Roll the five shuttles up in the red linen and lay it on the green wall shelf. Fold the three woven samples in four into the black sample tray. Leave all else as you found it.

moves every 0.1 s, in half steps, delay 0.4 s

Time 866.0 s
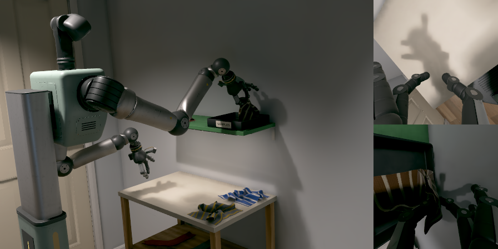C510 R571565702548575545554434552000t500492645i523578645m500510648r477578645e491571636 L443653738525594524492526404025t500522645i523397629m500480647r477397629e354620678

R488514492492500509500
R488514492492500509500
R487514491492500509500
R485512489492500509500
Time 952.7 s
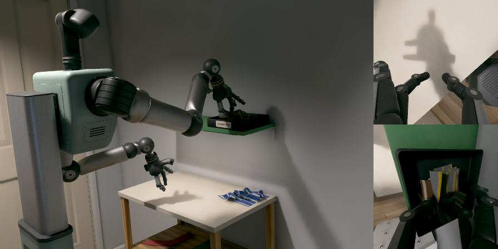C510 R549574690530591529566458562000t500494645i523578645m500511647r477589640e504569609 L468658701527593525484530406025t500522645i523403634m500480646r477397629e370619653

R496496496507500493500
R496496496504500496500
R497496497503500497500
hold
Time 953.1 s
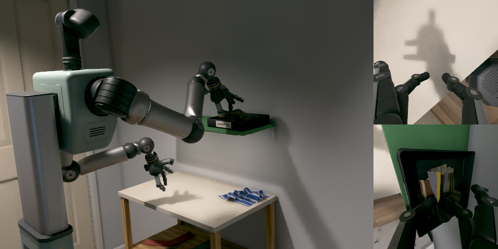C510 R548573688539584537562447558000t500494645i523578645m500511647r477589640e505574605 L468658701527593525484530406025t500522645i523403634m500480646r477397629e370619653

R497498497
hold
hold
hold
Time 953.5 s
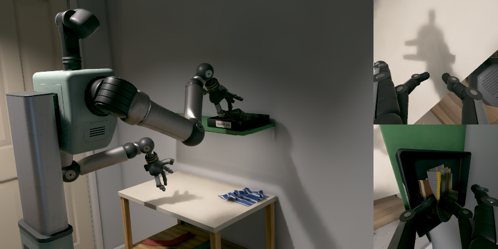C510 R548573688541583538560444557000t500494645i523577645m500511647r477589640e505575604 L468658701527593525484530406025t500522645i523403634m500480646r477397629e370619653

R499498499
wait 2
R499496499
Rt500512492i500507497m500477488r500504497
R497494497t500494498i500516492m500497497r500506496
Rt500482500i500520488m500511500r500512491
R498494496t500480500i500516490m500515500r500511491
R497494494i500511491r500506495
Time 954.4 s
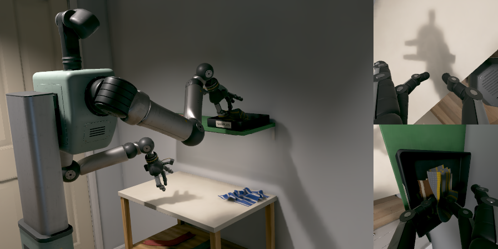C510 R548573689541583538560444557000t500494645i523579644m500511647r477589640e505575604 L468658701527593525484530406025t500522645i523403634m500480646r477397629e370619653

R494492495503500497500t500492500m500507500r500504496e504496498
R493490493504500496500i500503497m500502500
R491488489505500494500i500502498
R487486485507500493500
